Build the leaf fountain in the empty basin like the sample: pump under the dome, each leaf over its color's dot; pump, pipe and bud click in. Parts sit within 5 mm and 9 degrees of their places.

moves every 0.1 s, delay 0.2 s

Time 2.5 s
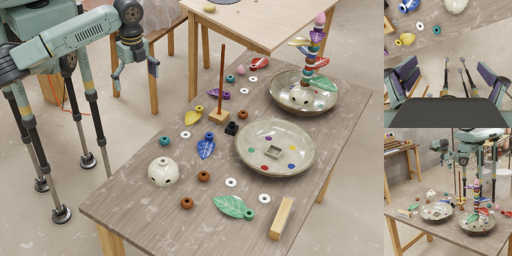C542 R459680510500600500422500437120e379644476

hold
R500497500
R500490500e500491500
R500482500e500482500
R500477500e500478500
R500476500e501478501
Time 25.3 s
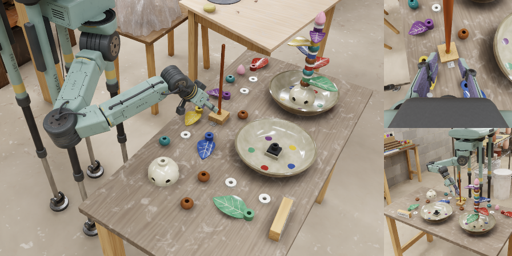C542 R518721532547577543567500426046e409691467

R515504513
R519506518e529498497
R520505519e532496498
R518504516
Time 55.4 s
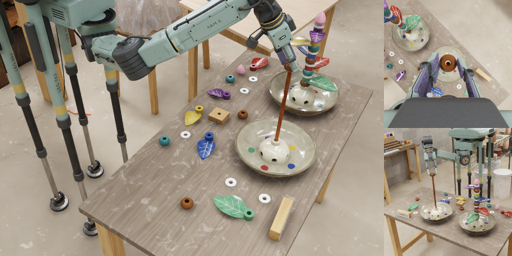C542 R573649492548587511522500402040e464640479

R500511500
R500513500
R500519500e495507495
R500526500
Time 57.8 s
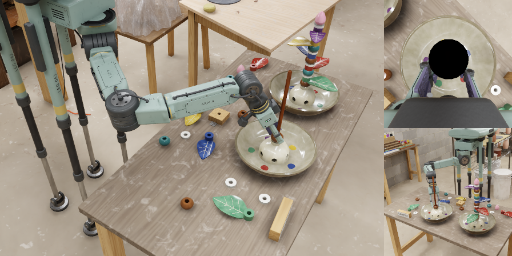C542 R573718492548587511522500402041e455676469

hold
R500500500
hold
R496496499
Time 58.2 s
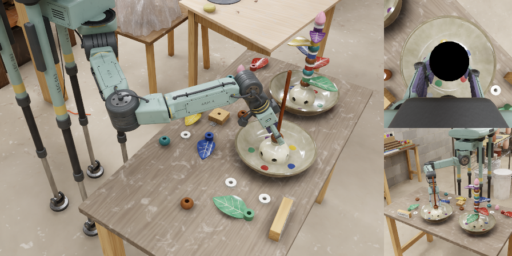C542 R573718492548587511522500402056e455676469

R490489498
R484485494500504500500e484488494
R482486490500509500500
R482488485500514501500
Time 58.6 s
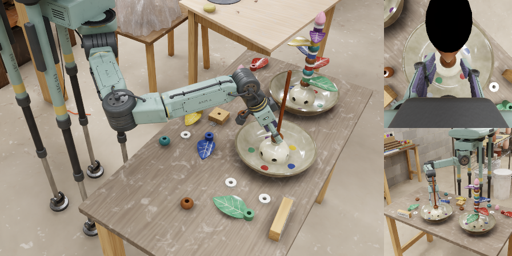C542 R569714490548587509519500402056e451673468

R482492479500517501500
R482496475500517501500
R483498473500517501500
R484500473500518501492e487491497
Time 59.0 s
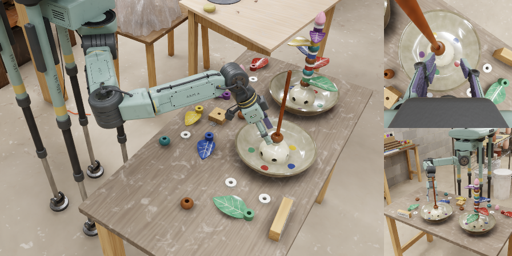C542 R561710481548587498495500400056e443670465

R485501473500518501500e488491498
R486502472500518500500e488495498
R488504473500517500500e492497499
R490503474499518499500
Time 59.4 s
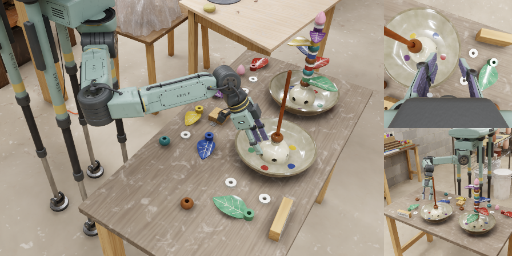C542 R554711469545588485468500405048e437667464

R491505476499518499500
R492504477499518498500
R493506478498517498500
R495507479498517498500
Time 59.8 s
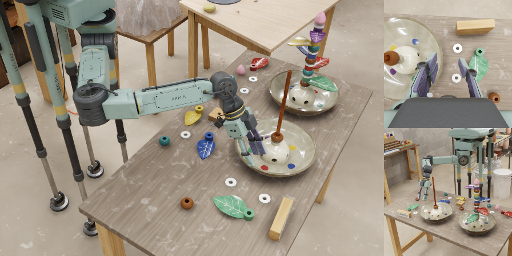C542 R550712458541587472443501418048e435667464

R497507479498518499500e506497501
R497507481498518499500
R497508481499518499500
R498508482500518500500
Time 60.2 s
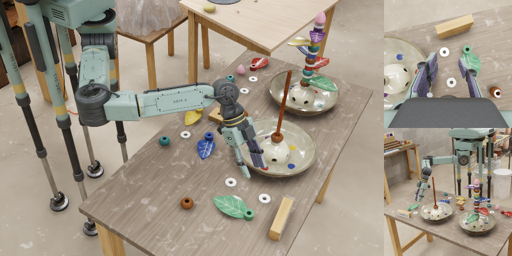C542 R548716449534585459423500436048e437667464

R498508483500518500500
R499508484500518500500
R498509484500518501500e517501504
R499509484501518501500e519499505
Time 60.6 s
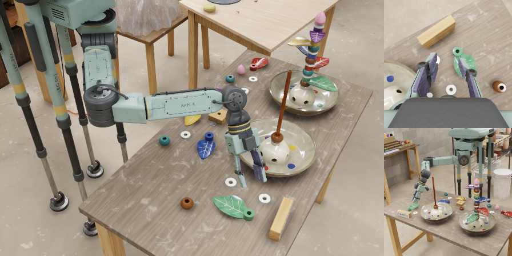C542 R547719441522585452409501459048e443669466

R499507484501517501500
R499508485501517500500
R499508486501517500500
R499507488501514500500
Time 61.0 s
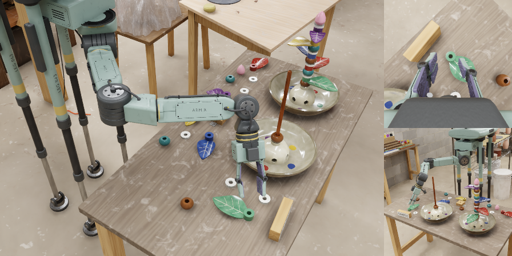C542 R546723434507586450401500486048e452670468

R499505490501512500500
R499503493500509500500
R500502497
R499501498499502500500
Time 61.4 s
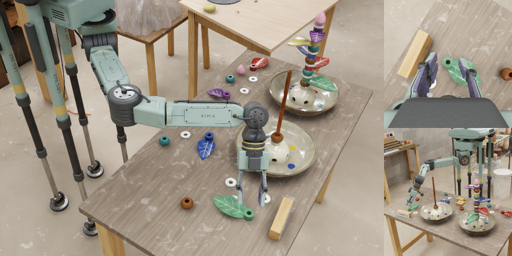C542 R546725430498587451400500504048e458672470

hold
R500500500500500500500
hold
hold
hold
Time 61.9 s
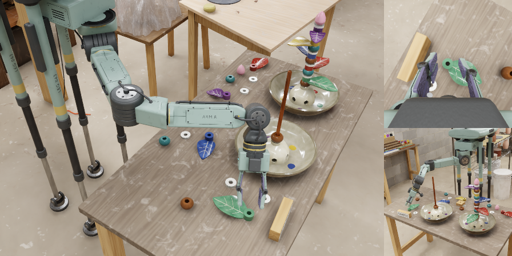C542 R546726429497587450400500506048e458672470

R500507500
R500515500e500504500
R501521500
R501520500
R500517500
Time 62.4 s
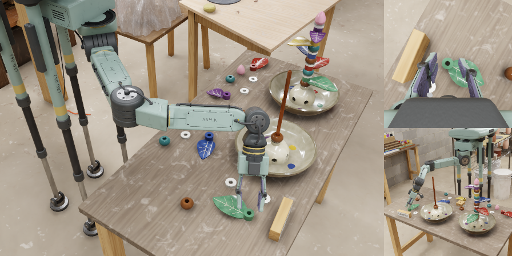C542 R546731429497587450400500506048e458674470

R500512500
R500506500
hold
hold
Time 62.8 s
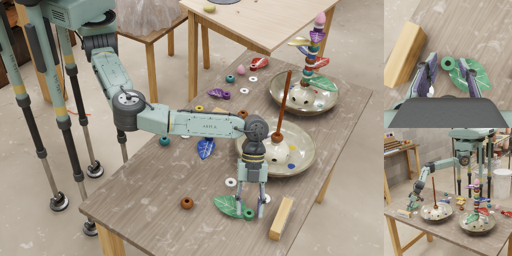C542 R546737429497587450400500506048e458677470

R500500500500500500474
hold
hold
hold
hold
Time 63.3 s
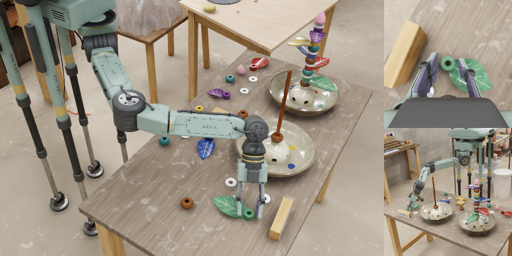C542 R546737429497587450400500506037e458677470

hold
hold
hold
hold
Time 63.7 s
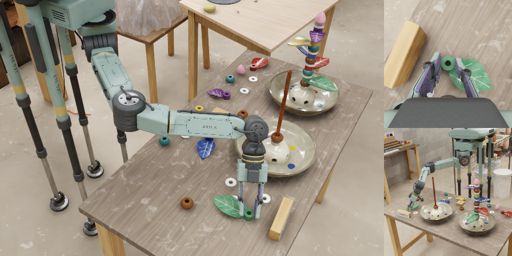C542 R546737429497587450400500506031e458677470

hold
hold
hold
R501490502500497500500
R502478505500495500500
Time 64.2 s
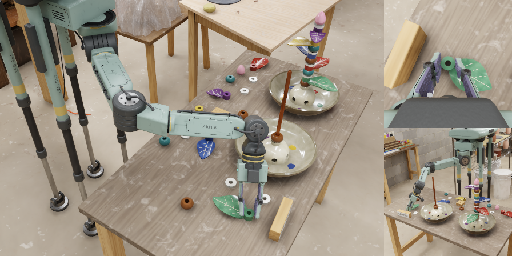C542 R546737429497587450400500506031e458677470

R505467511500492500500
R508460517501488500500
R510456522502487500500e497474499
R510454525502487501500
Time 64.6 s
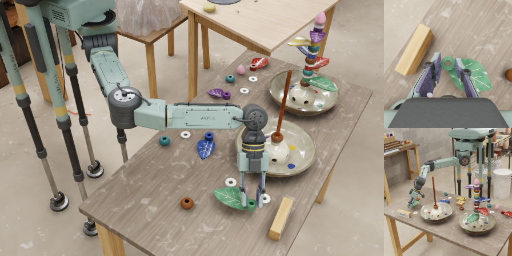C542 R548724434504587450400500493031e456672469

R510454525501487501500
R511454525502487501500
R510456525502488501500e502479504
R510455526501488500500e503476505
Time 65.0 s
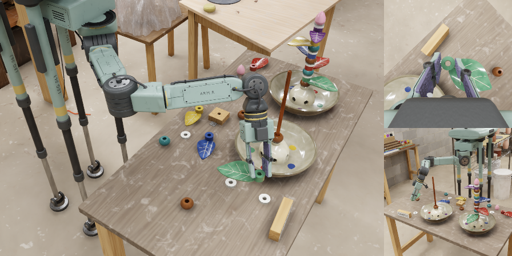C542 R553703445513588454404500473031e455661470

R510454527501487500500e504476506
R509454527501487501500e506477508
R508454526500488500500e506479508
R507455525499489500500e504481508
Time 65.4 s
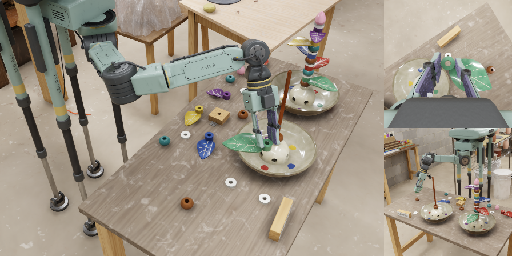C542 R557683457521589459411500455031e457651473

R507454526499488499500e505478509
R507454527499488499500e505478510
R507456527499489499500e506480511
R509456529499488499500e510479514
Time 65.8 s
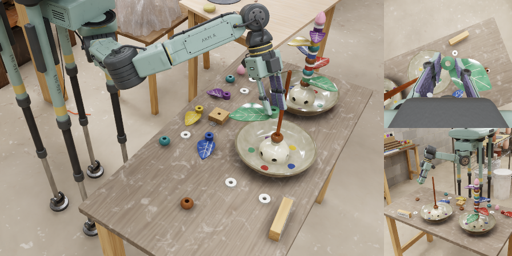C542 R560663468529588462420500440031e459642476

R514461532499488499500e514482516
R519468534499488500500e519485519
R521478532499491500500e521489519
R520488528500494499500e519493516
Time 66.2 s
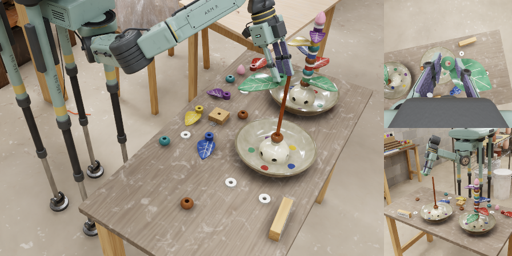C542 R566646482536587467433500426031e466633484

R515494520500496499500
R510497514
hold
R501500502
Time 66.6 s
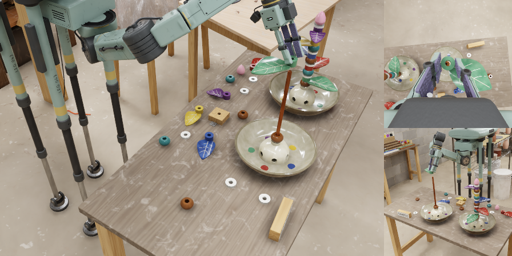C542 R573642492539587469438500422031e472631489

R500500500
hold
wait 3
R500506500
R500512500
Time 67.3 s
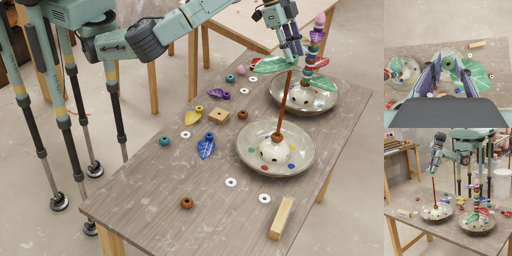C542 R573642492539587469438500422031e473631489

R500513499
R499510500
R499508500
R500508500
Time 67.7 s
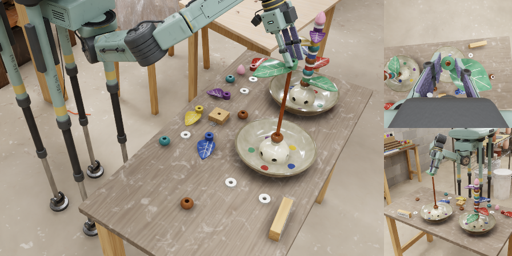C542 R573647492539587469438500422031e472634487

R500508500
R500509500
R500510500
R500513500e496503496
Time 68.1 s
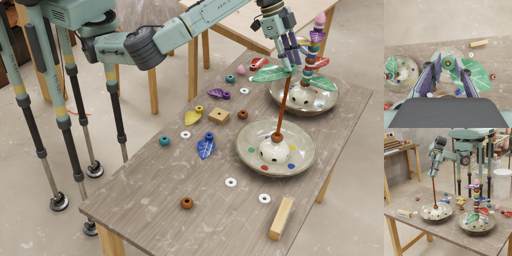C542 R573651492539587469438500422031e471636486

R500520500500504500500
R500527500500508500500
R501536501500511500500
R500544500500514501500e506515498
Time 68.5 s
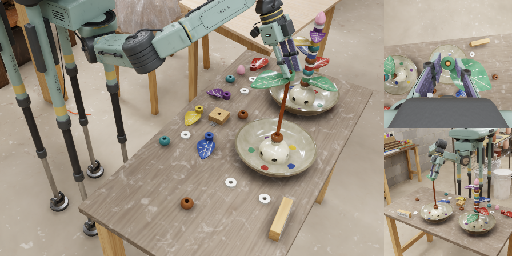C542 R573658492538587467434500425031e471639484

R500546500500514501500e507515499
R501547501500514500500e510517500
R501545501500514500500e510518501
R500547501500515500500e512520502
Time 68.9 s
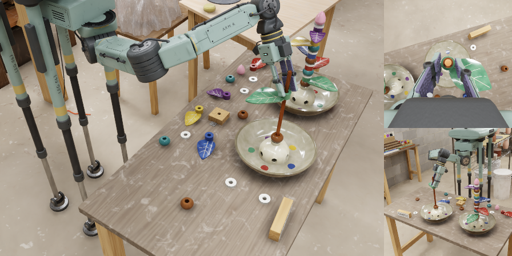C542 R573677492530587460420500439031e474647483

R500547500500515500500e513522503
R501545500500514500500e512520504
R501539500500512500500e511517505
R500532500500510500500
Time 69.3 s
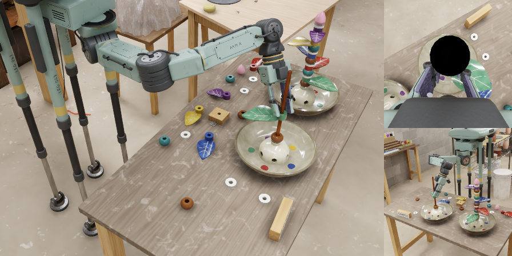C542 R574698493520587455409500459031e480656485

R500522500500506500500
R500514500500503500500
hold
R500501500
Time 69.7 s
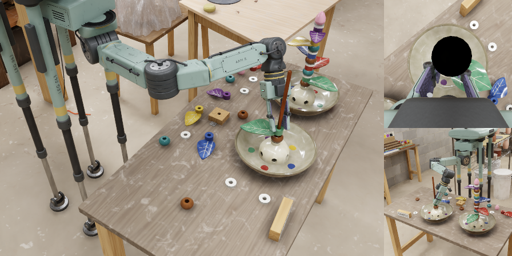C542 R574711493514587452404500471031e482661486

hold
hold
R500500500500500500515
hold
hold
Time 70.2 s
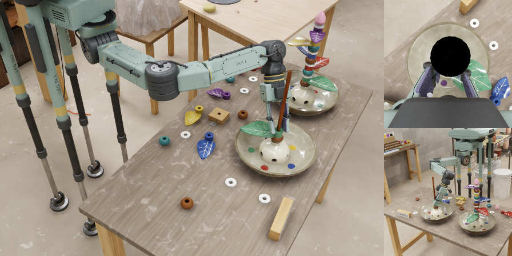C542 R574712493514587452404500471031e482661486

hold
hold
hold
R499496504
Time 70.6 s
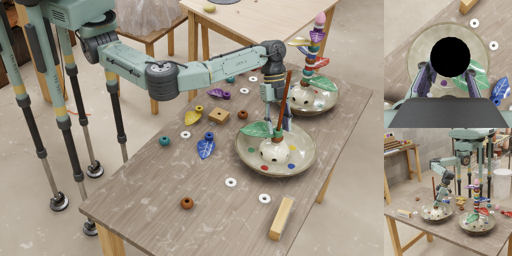C542 R574712493514587452404500471046e482661486

R497489511
R495485522
R494486534501501500500e508490509
R495492544502500501500e512491513
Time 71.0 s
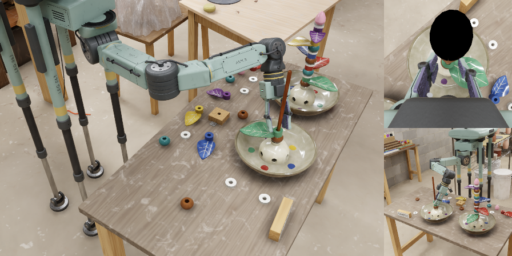C542 R573708496514587452404500472046e483660487

R496500551503499501500e515488517
R497507553504498501506e516492518
R497509553504498502500e518498520
R498510553503498502500e517492523
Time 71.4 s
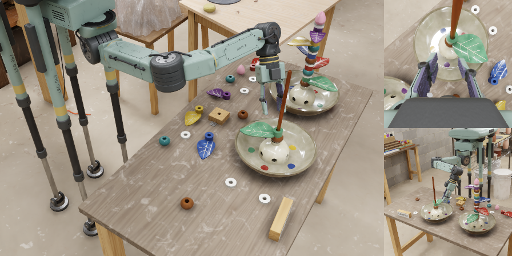C542 R571706516514588455404500471046e489655493

R498509552503499501500e517492524
R497508553503499501500e518499525
R497509553503498501500e518505525
R498510552503497501500e518508526
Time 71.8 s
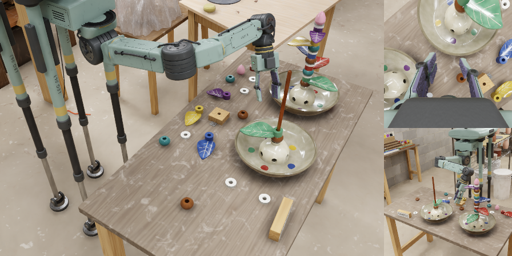C542 R570710540513590460405500468052e497654504

R498510553503497501500e518508529
R498511553504497501500e516510528
R498511552505496501500e514510527
R498511552505495502500e513509529
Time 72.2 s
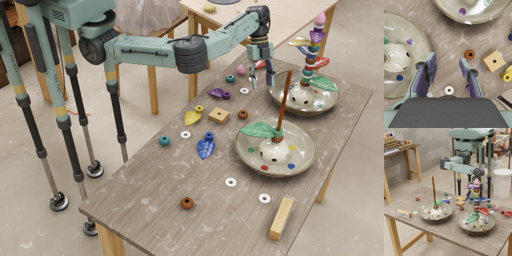C542 R569715563513592464406500465052e505657516

R499513552505494502500e512510530
R499516551504494502500e511511532
R500516548503495501500e510512533
R500516542502497500500e508511531
